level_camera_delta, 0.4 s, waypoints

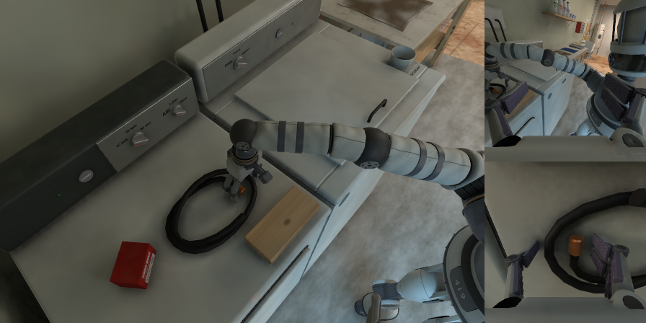R -38 761 426, -6 100 1, -69 -4 -72, 90. L 230 476 62, 31 16 94, 95 -14 -29, 120. Camera 1692, -5 83 55, 100 6 0

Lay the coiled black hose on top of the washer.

R501499500500500500451
